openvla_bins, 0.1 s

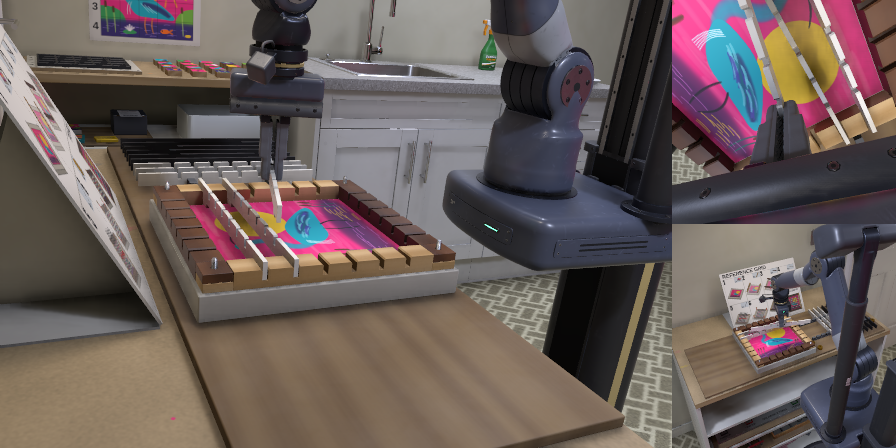R -82 -70 824, -9 93 35, -98 -3 -17, 4. Base. Camera 329, 9 -94 -34

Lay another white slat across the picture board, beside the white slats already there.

131 133 120 130 114 122 0 128 128 128
